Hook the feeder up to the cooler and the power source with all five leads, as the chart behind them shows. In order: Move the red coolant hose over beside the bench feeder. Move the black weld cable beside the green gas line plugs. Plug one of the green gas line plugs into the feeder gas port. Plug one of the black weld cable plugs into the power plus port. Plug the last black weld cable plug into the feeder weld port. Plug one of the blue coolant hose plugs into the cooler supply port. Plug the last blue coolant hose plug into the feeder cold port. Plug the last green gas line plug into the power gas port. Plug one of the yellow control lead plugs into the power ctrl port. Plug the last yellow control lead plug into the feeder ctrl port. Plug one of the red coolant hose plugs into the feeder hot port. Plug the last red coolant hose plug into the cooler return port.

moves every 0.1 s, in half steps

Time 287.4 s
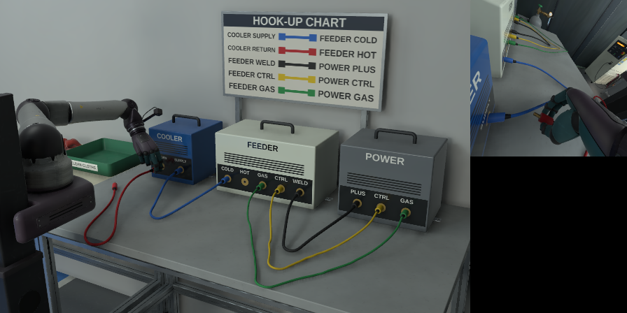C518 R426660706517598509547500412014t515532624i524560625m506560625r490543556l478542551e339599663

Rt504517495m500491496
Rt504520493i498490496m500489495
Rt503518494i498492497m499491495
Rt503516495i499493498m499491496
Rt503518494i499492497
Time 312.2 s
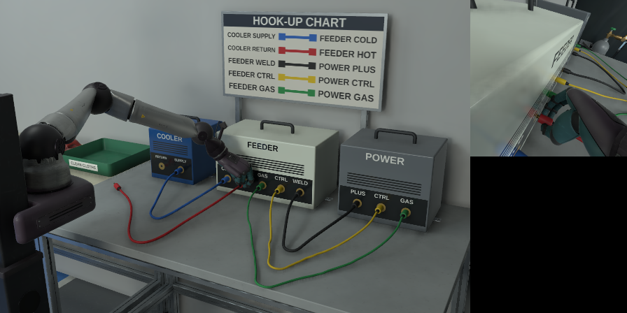C518 R503668687510592538591506459013t513531624i524559625m506559625r490543556l478542550e389588667

Rt507524491
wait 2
R498500500512506490500t504513497i499495499m500494498
R492502494523514481500t499500500i500499500m500499500e476490503
R488504492531518475500t500498500i500502500m500502500e476480501
R488506490531520473500t500498500i500504500m500503500e478484501
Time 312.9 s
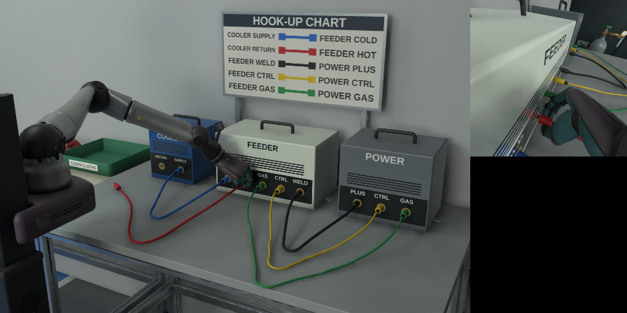C518 R503668687519587545590504456016t512529624i524560625m506560625r490543556l478542550e387586667

R488506488527518477500e472504505
Re480510505
hold
R498500494502502496500i500499500
hold
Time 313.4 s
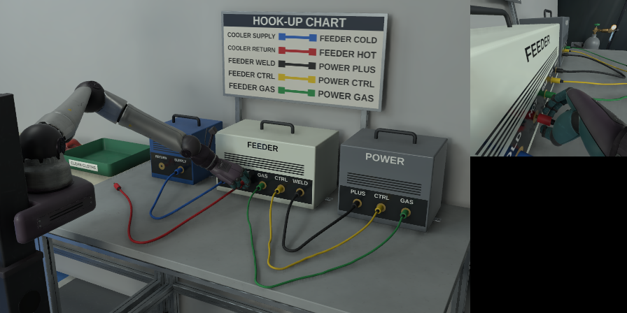C518 R501669687531579553586500449020t513528624i524563625m506562625r490543556l478542550e383587668

Rm500502500
Rt501500500i500501500m500503500r500499502l500499501
Rt502500500i500502500r500498506l501498505
Rr500499504l501497505
Ri500502500r500497504l500499505
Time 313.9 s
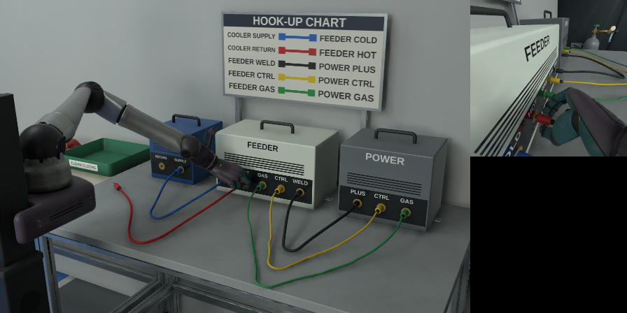C518 R501669686531579553586500449022t514528624i524564625m506565625r490541560l479540555e383587668

Rr500498504l500499504
Rl500500504
Rl501500502
Rt500504500i500497500m500495500r500501502
hold
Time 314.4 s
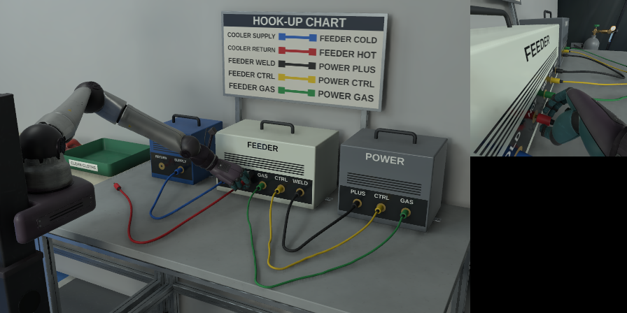C518 R501669686531579553586500449019t515530624i524564625m506563625r490540565l479539559e383587668

Rt500504500i500496500m500495500
Rt500499500i500496500m500495500
Rm500500499
Rt501506499i500499500m500497499
Rt502521494i499494498m499491496r500500498l500500498
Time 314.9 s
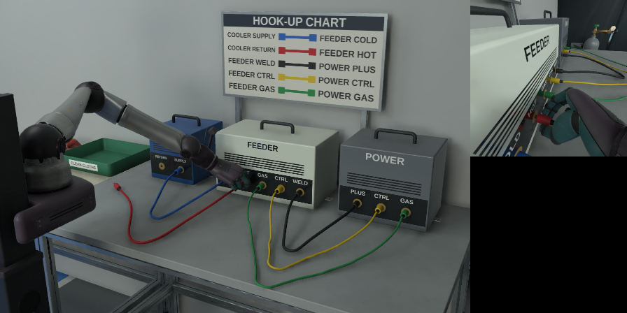C518 R501669686531579553586500449015t515531624i524560625m507560626r490540566l479539559e383587668

Rt504532487i498487495m499485493r500500497
Rt504535483i497484493m499482491r500500497l501500497
Rt504535483i497483493m499481490r500500497
Rt504534484r500500497l501500498
Rr500500497l500500498
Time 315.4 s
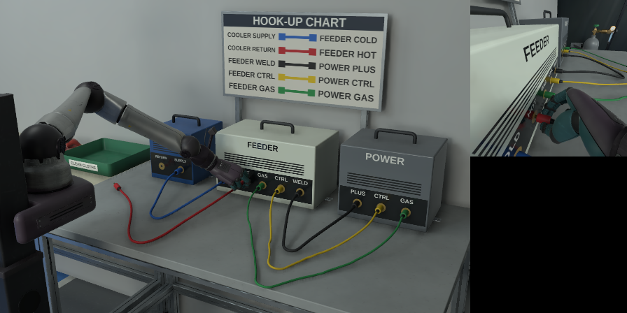C518 R501669686532579552586500449012t515533624i525559625m510559625r490540561l479539555e383587668

R500500500500500502500i496485494r500500497l500500498e506492498
R500498502496502502500e512482496
R502496508496504504500r500501498l500501498e508492498
R504496512494506504500e492520504
R507494516496508502500e478556511
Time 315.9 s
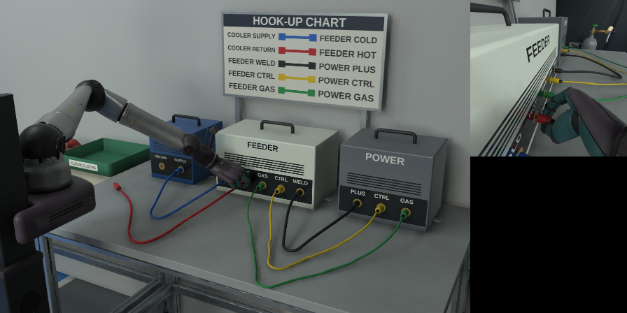C518 R502669687531581550585500447012t514533624i524559625m510559625r491541558l479540552e384586667

R507496518496510502500t506535483r499501499l500501499e472574513
R507496522498512500500
R507496524498512500500
R505498524t510535483m495480490r500501499l500501499
R505498524500506500500t508535483m495482491
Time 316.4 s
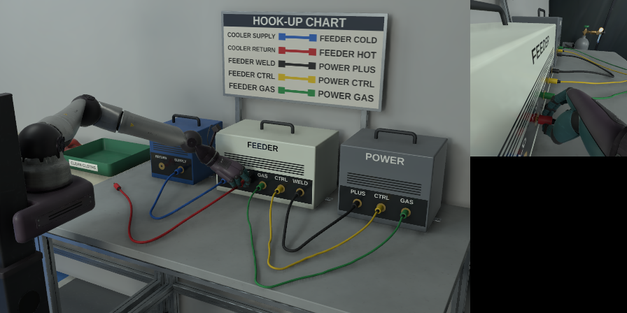C518 R503668688534582545580500440011t510533624i523557624m509560625r490542556l478542551e379598669

hold
hold
hold
hold
Rt511534485i498486494m504480490r500501499
hold
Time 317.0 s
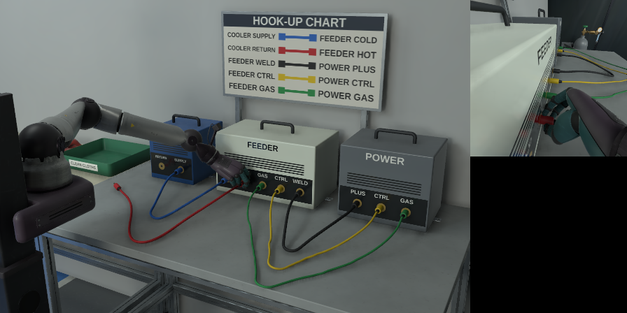C518 R503668689535582545580500439010t508534623i523558624m501560626r490542556l478542551e378600669

hold
R502502510
R504502510
R504502512t510534485i498485494m506479489
R504502510500496500500
R502500502502492500500
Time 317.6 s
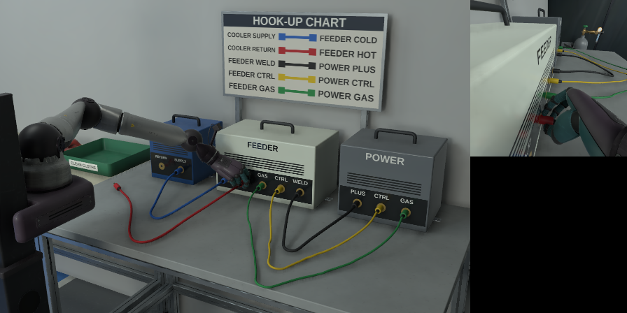C518 R503668689534582545580500440010t508533623i524557624m501560626r490543555l478542551e378600669

R498498494502488498500
R498496492502488498500
hold
hold
Rt507534484i496485493
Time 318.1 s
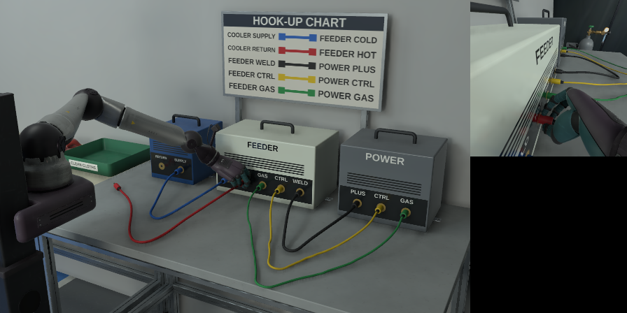C518 R503668689532582548583500444010t510533624i525557624m501559626r490543555l478542551e381593669

hold
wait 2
R496494492t503518494i498492497m503488494
R494486486t501500500i501500500m500499500
R489472478t500498500i500502500m499502500
R481456471t499496500i500504500m499504500
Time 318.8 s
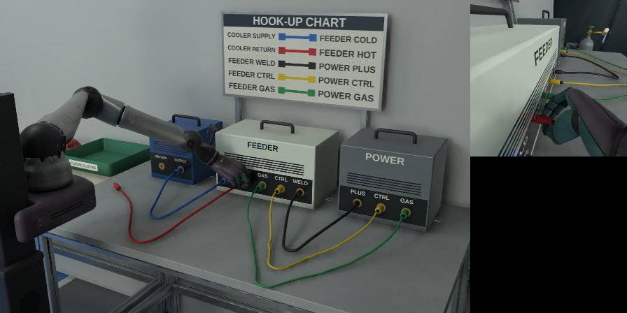C518 R502667688532582548583500444014t510531624i524558624m501562627r490543555l478542551e380590669

R459442469498494502500t501494500i500507501m500506499r500499502l500499501
R435440476494486502500t503495500m502505499r500498506l501497503e465394477
R402452493492476504500t504498500m503503499r500499504l500499504
R376472508488468504500t503500500i500502500r500497504l500499503
R369488518488464504500t502501500m503500500r500498504l500501504e521324415
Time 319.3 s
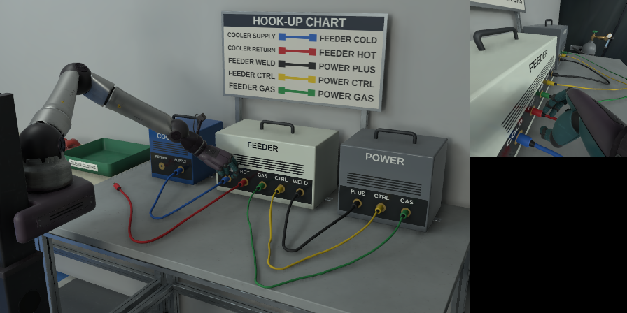C518 R488657685526584548588499453025t513526624i524566625m504567625r490540561l478540555e375569663

R375494524488464502500e541340407
R379492528488462502500l500500502
R369492534488460500500r500501502
R353494537486456500500r500501502l501499502
R343494539486454500500l501499502
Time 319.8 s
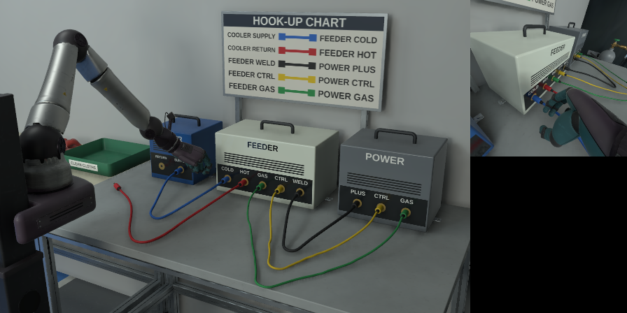C518 R463656691514588545597497477025t514527624i524566625m506567625r490540565l478540558e378544648

R339494537486454500500
R337496537486454498500
R337496537486454498500
R335496539486452496500
R335498539486452496500
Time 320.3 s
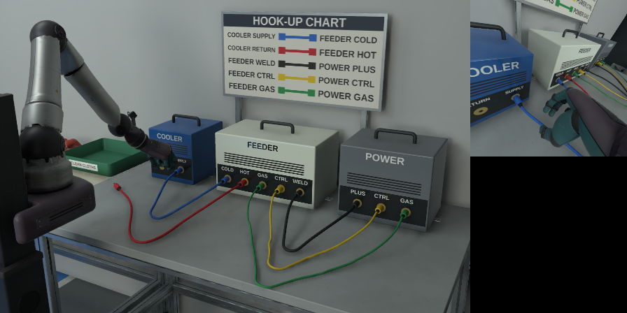C518 R430656698501592539600495508025t514527624i524566625m506567625r490540566l479539560e363538642

R335510537486450494500
R341524537486452494500
R357544533488454492500
R379554528490460492500
R409554521492468494500
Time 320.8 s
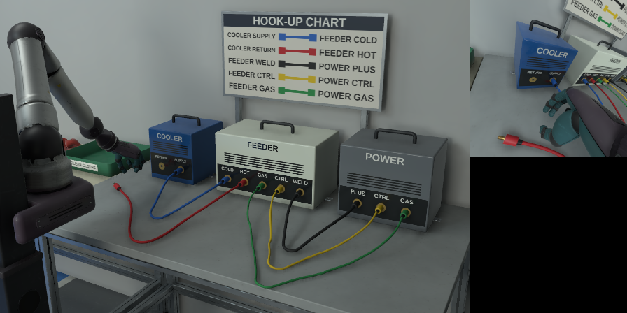C518 R401661705495596529592493539025t514527624i524566625m506567625r490540566l479539560e350540640

R434544514494476496500
R462528507
hold
hold
R500500498
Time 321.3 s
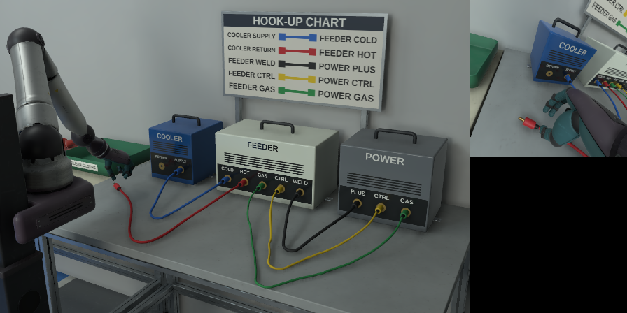C518 R392667707494596526587492549025t514527624i524566625m506567625r490540566l479539560e349543643

hold
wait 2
R492510508502496502500
R487524520504492502500
R481540529504490502500
R479550531506490502500
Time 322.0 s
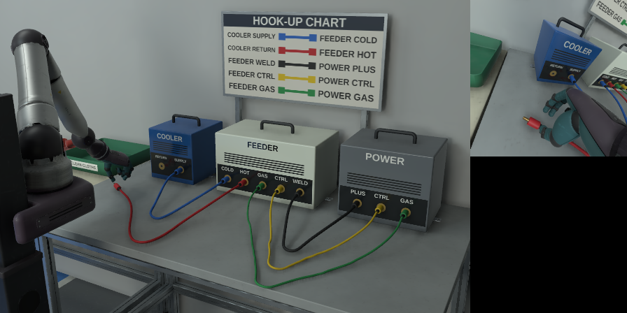C518 R391670710492596527585492551025t514527624i524566625m506567625r490540566l479539560e351545646

R483550523
R490546512
R496534504
R500524498
R500514496
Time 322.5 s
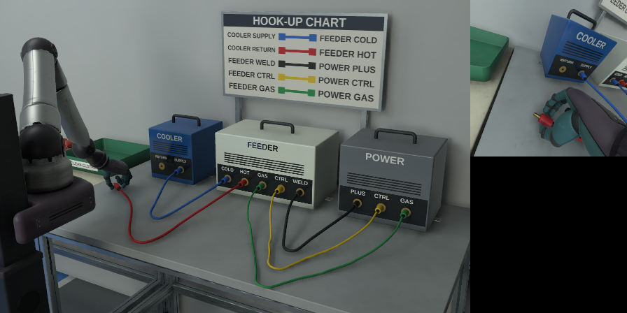C518 R388679713491595528584492554025t514527624i524566625m506567625r490540566l479539560e354551652

hold
R500502498
Rt501500501
hold
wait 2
Rt501505500i500496500m500495500
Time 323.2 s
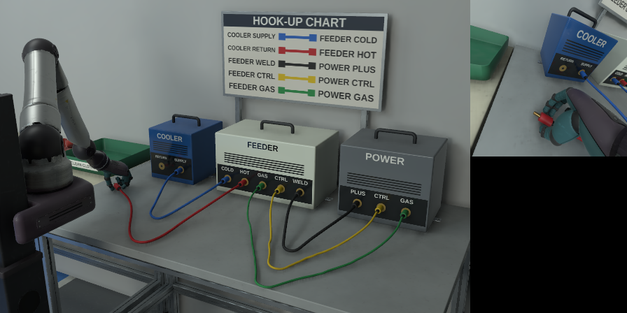C518 R388679713491595528584492554024t515527624i524566625m506567625r490540566l479539560e355552652

hold
Rt500505500i500496500m500495500
R502500498t500505500i500496500m500495500
Rt499500500i500495500m501500500
Rt500506498i500498499m500498499
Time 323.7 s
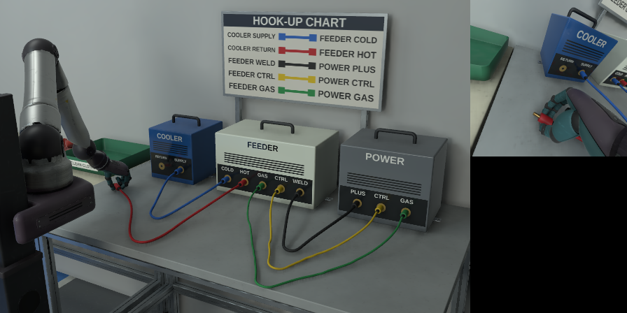C518 R388679713491595528584492554017t515530625i524561626m506562626r490540566l479539560e355552652

Rt501516495i499495498m500494497r500501498l500500498
Rt502525491i498491496m499489495r500500497
Rt502525491i498489496m499488495r500500497l501500497
Rt502520493i498490497m499490496r500500497
Rt502516495i499492498m500492497r500500497l501501498
Rt502517494i499491497m500491496r500500497l500500498
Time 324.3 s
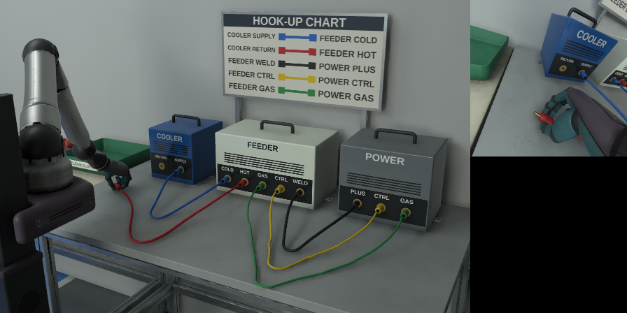C518 R389679713491595529584492554014t515533624i524562625m506561625r490540561l479540556e355552652

Rt502520493i499490497m499490496r500500497l500500498
Rt501518494i498491497m499491496l500500498
Rt501516494i498492497r500501497l500501498
Rt502519493i498491497l500501498
Rt502516495i499492498m500492497r499501498l500501498
Rr499501499
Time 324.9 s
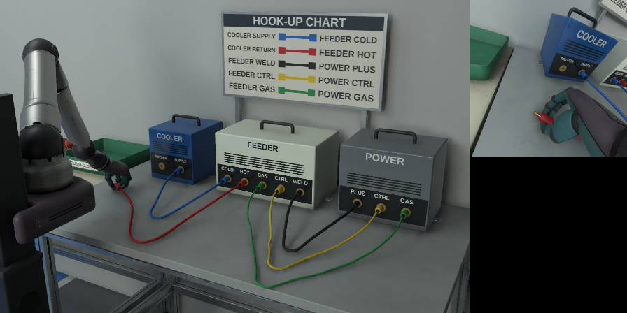C518 R388679713491595529584492554014t515533624i523562625m506561625r490541557l479541552e355552652

Ri499492497l500501499
R500498498
R500486498500502500500r500502499
R502474498500504500500
R506468498498510500500e451490480
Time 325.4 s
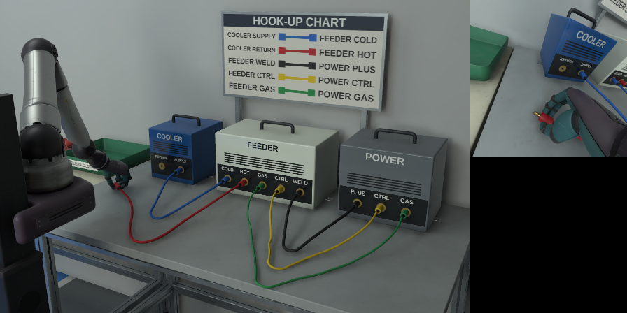C518 R388678713491595528584492553014t516533624i524562625m506561625r490543556l478542551e354551651

R508468496498514500500e427500476
R508470496496518500500e405512473
R508470498498520500500e405520473
R508470500498522500500e415520475
R512468504500528500500e480494487
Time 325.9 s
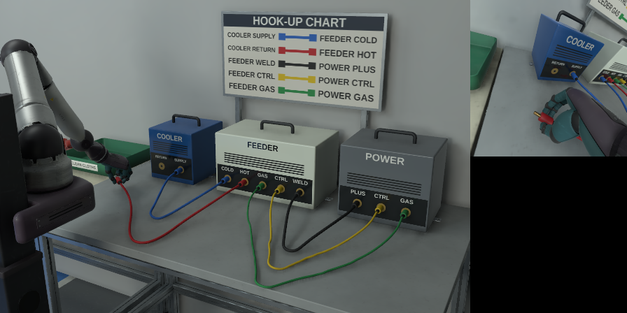C518 R390673713494596527590493543014t516533624i524561625m506561625r490543556l478542551e339552647

R518466505498538500500e550468496
R530468501494550502500e598456507
R540474497490560504500e607466515
R544482495488564504500
R548490494488566506500
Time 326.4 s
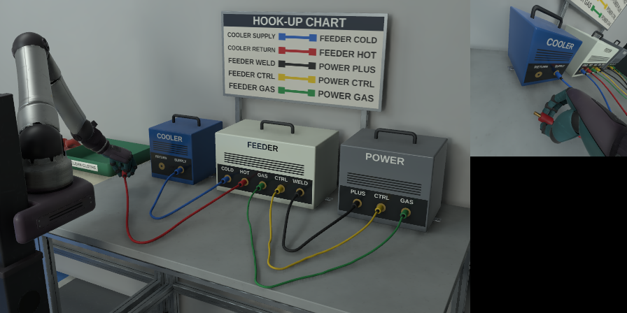C518 R396667714502597525599494513014t515533624i524561625m506562625r490543556l478542551e352546647

R552496496490566506500m499491496
R558500498490566508500
R560504500492566508500
R560506504492566508500
R556506512494564506500
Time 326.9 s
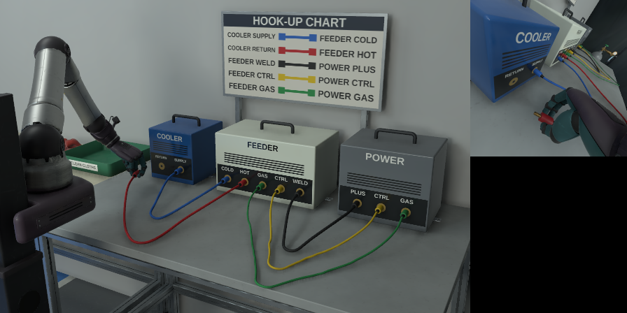C518 R407667714507598517595498469014t515533624i524561625m506562625r490543556l478542551e365551654

R549508524494560506500e569560540
R539506531496548506500e569560536
R531504531498532504500e561550528
R523500525e543534517
hold
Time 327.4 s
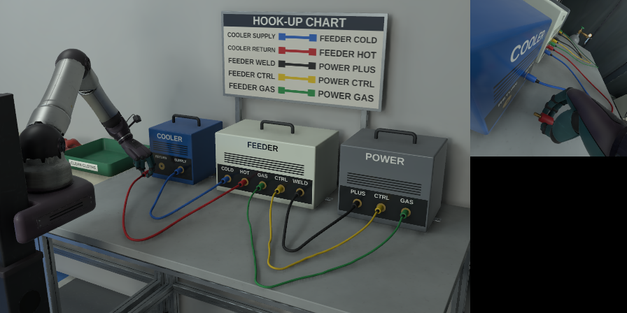C518 R415669719508599512582500442014t514533624i524561625m506562625r490543556l478542551e376561660

R506498506t504518494m500490496
Rt504520493i499491497m500489495
Rt504522492i499490497m499487494
Rt505523491i498490497
hold
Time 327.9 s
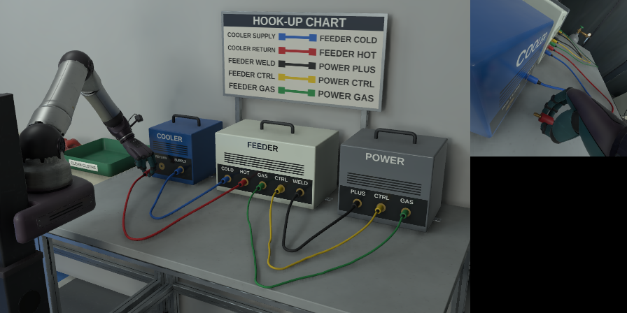C518 R416669720509599512581500442013t514533624i524561625m506562625r490543556l478542551e378562660

Rt505523491
hold
hold
hold
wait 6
Rt504522492i498488496
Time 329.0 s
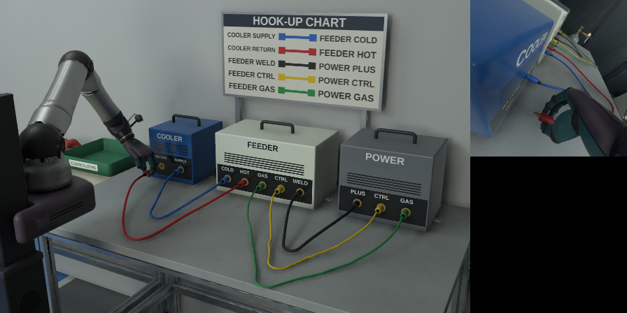C518 R416669720509599512581500442013t515534624i523561625m506562625r490543556l478542551e378562660

hold
hold
hold
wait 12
Rt505522492m500486493
hold
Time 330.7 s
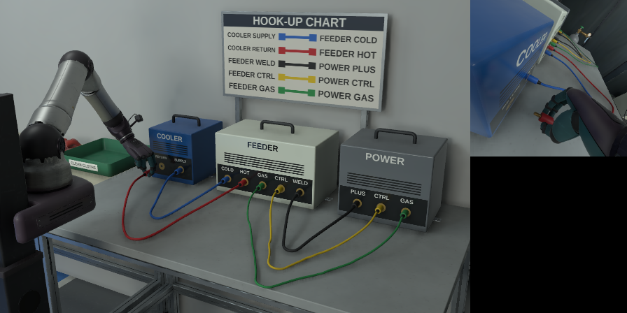C518 R416669720509599512581500442013t515533624i523561625m506562625r490543556l478542551e378562660

hold
hold
hold
hold
hold
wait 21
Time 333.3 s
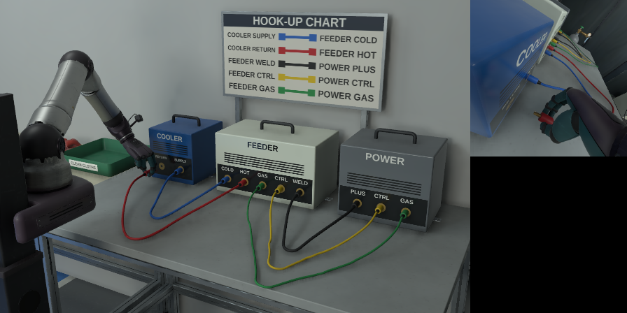C518 R416669720509599512581500442013t516533624i523561625m506561625r490543556l478542551e378562660

R511498516502492498500
R519498533504486496500
R528498547504486496500
R528498549t503522492i499489496
R525498543502496500500
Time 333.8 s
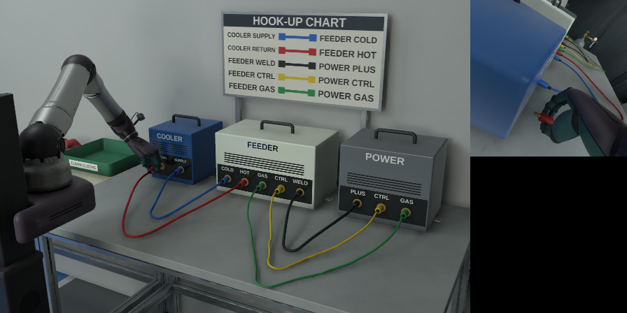C518 R419669728510598514585499447013t515533624i523561625m506561625r490543556l478542551e379565662

R521498533t502519494i499491497m499488495
R517498523t502515495i499493497m499490495
R513498516t503515495
R508498512i499494498
R506496508t504519494i499493498m500490495
